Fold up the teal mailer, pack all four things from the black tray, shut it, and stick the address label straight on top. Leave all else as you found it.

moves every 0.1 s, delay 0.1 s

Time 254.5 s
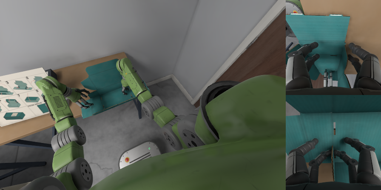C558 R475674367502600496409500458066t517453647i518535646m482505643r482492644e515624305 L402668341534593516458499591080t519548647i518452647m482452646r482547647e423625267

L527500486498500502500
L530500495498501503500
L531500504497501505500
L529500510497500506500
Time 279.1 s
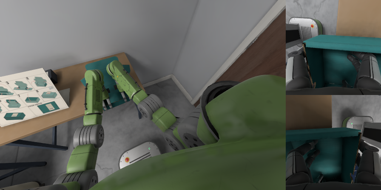C558 R470671352513598487541483410080t519452646i518548646m482548646r482452646e510615301 L435673337501599485457514589074t517542647i518452647m482451646r482550647e444621269

R510498502 L495493495t501506499i500501500r500500501
R509499502t500500501 L491496493t502505499i500499500r500497500
R509499503t501501501 L489498494t502504499r500497499
R508500503 L491499496
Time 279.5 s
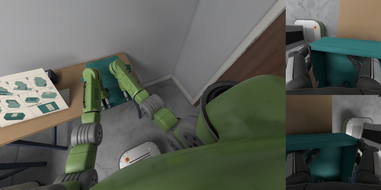C558 R473671353513598487542483411080t517452647i518548646m482548646r482452646e512614300 L434671335502598482459517589078t517547647i518453647m482452647r482551648e444618270

L493499497t502502500
hold
hold
hold
Rt503502499 L494499498t503500500
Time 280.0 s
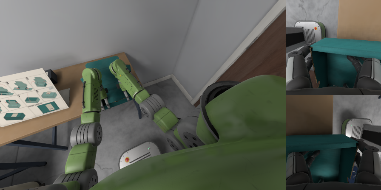C558 R474671353513598487544482412081t516451647i518548646m482548646r482452646e512614300 L433671335502598481461518590082t518550646i518452647m482452647r482548646e444618270

Rt504502499 L494500498t503499500
R506504502 L494502498
R506507503 L494505498
R506508503t504503500 L494507498
